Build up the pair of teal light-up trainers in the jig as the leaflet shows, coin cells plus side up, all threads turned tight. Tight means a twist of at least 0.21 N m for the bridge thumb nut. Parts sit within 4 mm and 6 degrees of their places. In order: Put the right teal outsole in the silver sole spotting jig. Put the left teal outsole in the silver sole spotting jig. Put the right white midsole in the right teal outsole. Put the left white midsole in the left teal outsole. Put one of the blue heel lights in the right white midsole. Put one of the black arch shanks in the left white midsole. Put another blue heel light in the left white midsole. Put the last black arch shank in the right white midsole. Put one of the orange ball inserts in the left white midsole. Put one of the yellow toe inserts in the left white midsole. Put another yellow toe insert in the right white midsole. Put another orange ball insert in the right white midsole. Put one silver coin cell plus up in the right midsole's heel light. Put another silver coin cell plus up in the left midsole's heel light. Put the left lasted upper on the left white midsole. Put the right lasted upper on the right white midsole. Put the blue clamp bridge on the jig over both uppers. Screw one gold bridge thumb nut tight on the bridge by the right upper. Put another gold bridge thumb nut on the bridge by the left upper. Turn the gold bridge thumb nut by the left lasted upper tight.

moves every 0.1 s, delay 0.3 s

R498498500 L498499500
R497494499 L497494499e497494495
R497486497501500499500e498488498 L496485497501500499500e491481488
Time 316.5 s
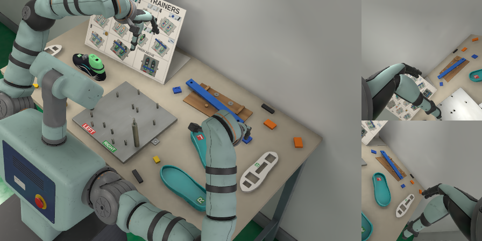C550 R536728422500600500564500577081t513490603i518589604m503590605e517735351 L475695494500600500436500423081t513510603i518411604m503410605e399683505

R496478497e496479496 L495478496e489472486
R496476498e496474495 L496476497e493472488
R498481500e496475496 L499481501e497477493
R501490502499500501500e498484498 L502491504499500500500e500487497
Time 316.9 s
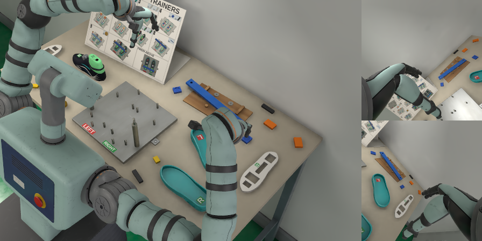C550 R536722421501600501564499577081t513490603i518589604m503590605e516730350 L475689493500600501436501423081t513510603i518411604m503410605e395675501

R502498504 L502500505e502496500
hold
L499498501500500500500
hold
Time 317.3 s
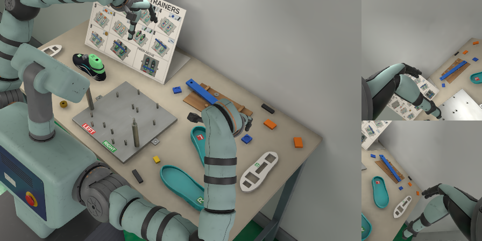C550 R536718421499600500564500577081t513490603i518589604m503590605e514722349 L475685493500600500436500423081t513510603i518411604m503411605e394668499

hold
hold
R499499500500501500500
R503502501501502501500
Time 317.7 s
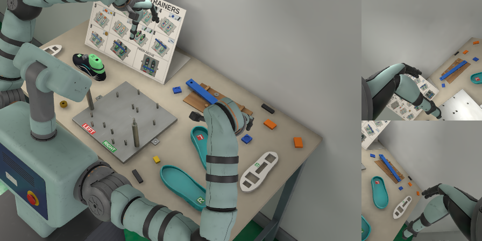C550 R536718422500600500564500577081t513490603i518589604m503590605e515722349 L475685494500600500436500423081t513510603i518411604m503410605e394668499

R506505501502503503500e503507501
R507508502503505504500e505512502
R509512504504506505500e506515503
R511515507505506507500e507516505
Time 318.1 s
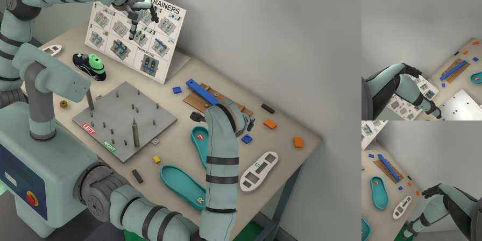C550 R538719422497600502566501575081t513490603i518589604m503590605e515724349 L475685494500600500436500423081t513510603i518411604m503411605e394668499

R512518512505506508500e509519508
R512522517505506508500e511521512
R510524524504506509500e513521516
R507525531504505509500e515521522 Le502501501
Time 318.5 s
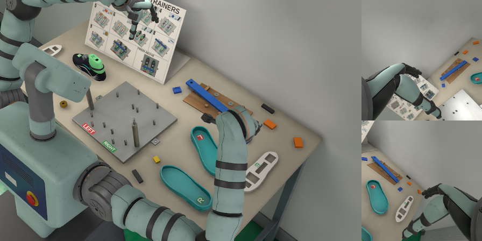C550 R543727426487599509572503569081t513490603i518589604m503590605e518731351 L475685494500600500436500423081t513510603i518411604m503410605e394668499

R503526539504503509500e516520529
R497525546503502508500e516519533
R490523552501501507500e516515539
R484520557500499505500e515509544
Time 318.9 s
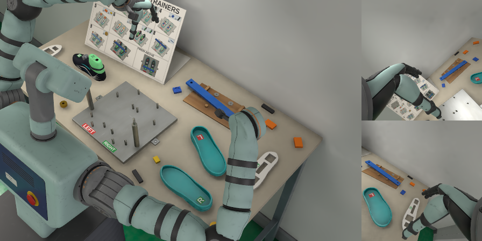C550 R547739440474595515576510564081t513490603i518589604m503590605e524739361 L475685494500600500436500423081t513510603i518411604m503410605e394668499

R478516560500497502500e513503547
R472513559499496499500e510498548
R468510556498496497500e507491548
R466506552497496495500e503485546
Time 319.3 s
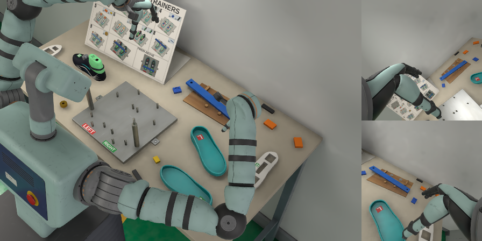C550 R541749465466593514574517565081t513490603i518589604m503590605e531742380 L475685494500600500436500423081t513510603i518411604m503410605e394669499

R467504546497497492500e500482543
R469502540498497490500e497478539
R472501533498497490500e495478534
R477499527498498489500e493476529
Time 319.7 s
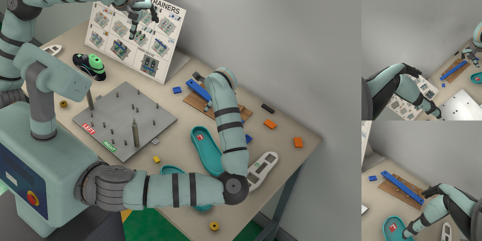C550 R528753488473596506572516568081t513490603i518589604m503590605e533735400 L475685494500600500436500423081t513510603i518411604m503410605e394668499

R481498522498498489500e491476527
R485497517499499490500e491478521
R489497512500499491500e492484517
R492497508500499493500e494489512
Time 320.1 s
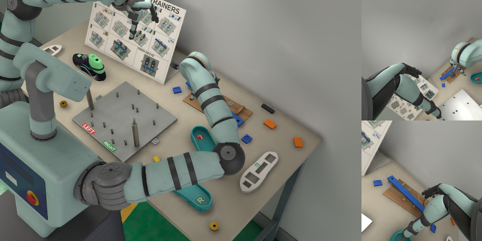C550 R518754500489599501571508570081t513490603i518589604m503590605e530724414 L475685494500600500436500423081t513510603i518411604m503410605e394669499

R495497505500500496500e495491509
R497497502500500498500
R498498500500500499500
hold
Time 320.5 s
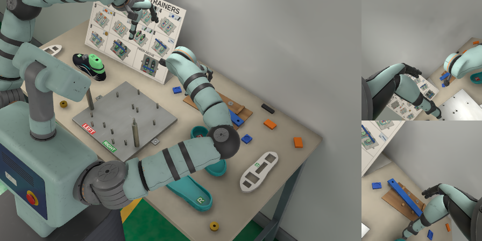C550 R515753505499600500571501570081t513490603i518589604m503590605e527717419 L475685494500600500436500423081t513510603i518411604m503410605e394668499

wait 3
R498497499
hold
R498497500
hold
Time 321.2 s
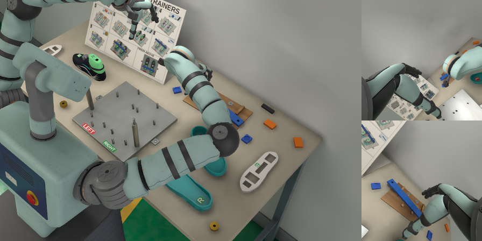C550 R515753505500600500571500570081t513490603i518589604m503590605e527717419 L475685494500600500436500423081t513510603i518411604m503410605e394668499

hold
R499498500
R502495506
R505490513 L498500500
R509485523 L498508500500499500500
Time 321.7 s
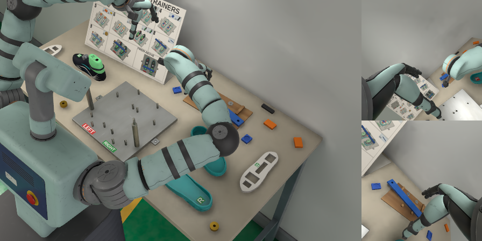C550 R515753505500600500571500570081t513490603i518589604m503590605e527716419 L475685494500600500436500423081t513510603i518411604m503410605e394668499

R513481530 L499518500500498500500e505509513
R515480531 L500531500500496500500e509515521
R514481530 L501542499500495500500e508515521
R510485522 L501548498500494500500e506512516
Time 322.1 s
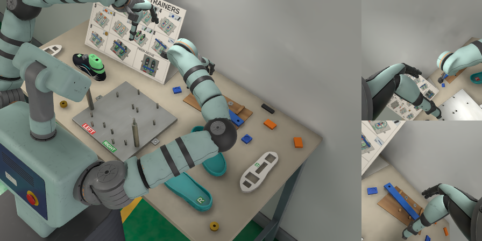C550 R519748513499600500571501570081t513490603i518589604m503590605e524716427 L475688494500600500437500422081t513510603i518411604m503411605e394670501

R506489513 L500552497500493500500e507512513
R502494506 L501553496499494500500
R500497501 L501553497499494500500
L501554498500494500500
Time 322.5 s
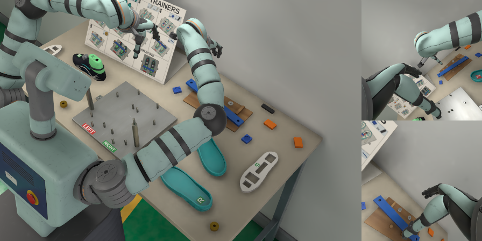C550 R525742524499600499571501570081t513490603i518589604m503590605e518715436 L476708494500600500444500417081t513510603i518411604m503410605e397675508

L502554498500494500500
L501553498500495500500
L500553499500496500500
L500553499500496500500
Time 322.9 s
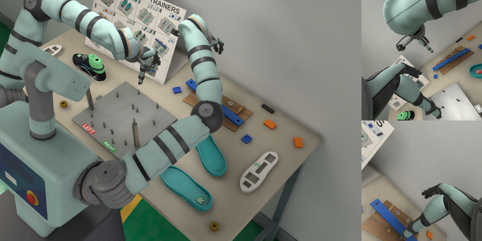C550 R525741525500600500571500570081t513490603i518589604m503590605e518715436 L477733492500600500452500412081t513510603i518411604m503411605e403681511

L499552499500497500500
L499548499
L499542499500499500500
L499531500
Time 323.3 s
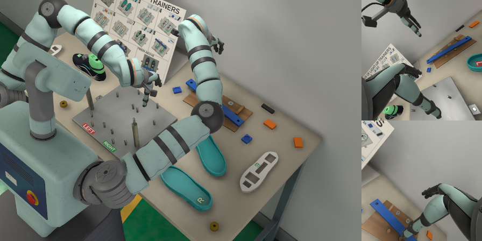C550 R525741525500600500571500570081t513490603i518589604m503590605e518715436 L478757492500600500458500409081t513510603i518411604m503410605e412689512

L498519500
L498508499
L499501499
hold
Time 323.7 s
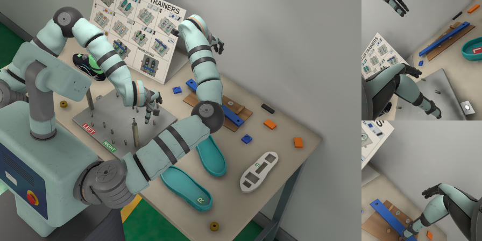C550 R526741525500600500571500570081t513490603i518589604m503590605e518715436 L478774492499600500459500409081t513510603i518411604m503410605e418696512

hold
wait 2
L498497500
hold
L498497499
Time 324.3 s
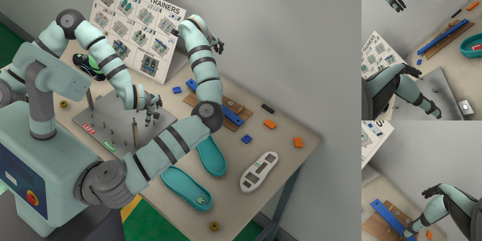C550 R526741525500600500571500570081t513490603i518589604m503590605e518715436 L478776492500600500459500409081t513510603i518411604m503410605e418696512

L498498499
hold
hold
B499498497
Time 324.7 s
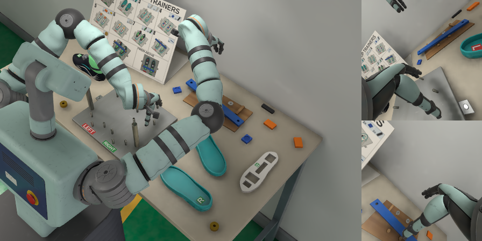C550 R525741525500600500571500570081t513490603i518589604m503590605e518715436 L478775492500600500459500409081t513510603i518411604m503410605e418696512

B496493486
B492485470
B488477455
B485471443
B483468436
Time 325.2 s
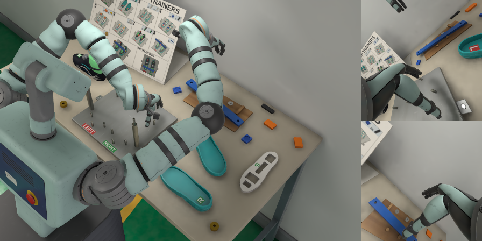C550 R529741520500600499573500568081t513490603i518589604m503590605e520715427 L481776488500600500456500410081t513510603i518411604m503410605e424696507

B482467434
B483468437
B485472444
B488478455
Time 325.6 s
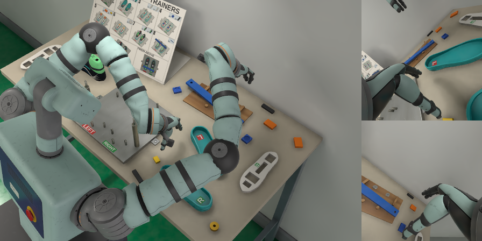C550 R552741479500600500584500554081t513490603i518589604m503590605e526715388 L498775456500600500441500419081t513510603i518411604m503411605e446696486

B492485470
B496493487
hold
hold
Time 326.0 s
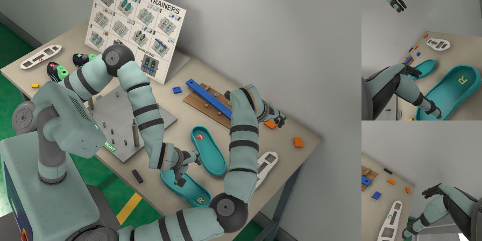C550 R564741441500600501592500540081t513490603i518589604m503590605e525715361 L508775428500600501429500430081t513510603i518411604m503411605e459696468

hold
hold
hold
hold
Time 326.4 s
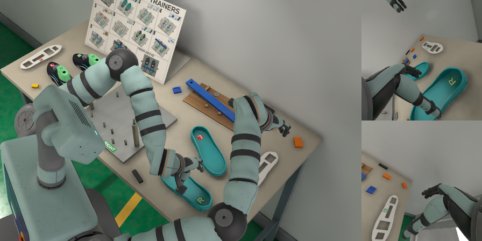C550 R565741440500600500592500539081t513490603i518589604m503590605e525715360 L508776427500600500428500430081t513510603i518411604m503410605e460696467

hold
hold
L499508500
L500519499
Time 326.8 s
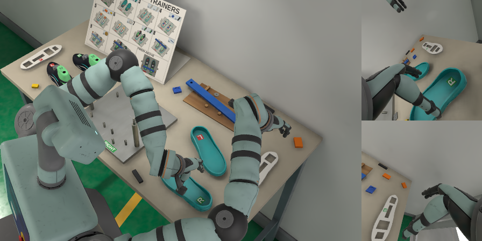C550 R565741439500600500592500539081t513490603i518589604m503590605e525715359 L508775426500600500428500430081t513510603i518411604m503411605e460696467

L500525499
L499527499499501499500
L499522500
L499515500
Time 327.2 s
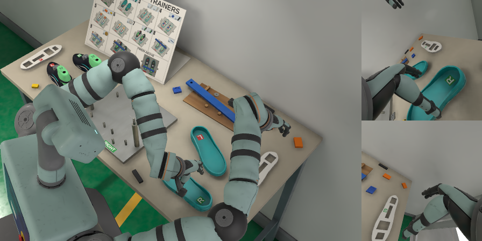C550 R565741440500600500592500539081t513490603i518589604m503590605e525715360 L509781426500600500428500430081t513510603i518411604m503410605e463700466

L498507500500500500500
hold
hold
hold
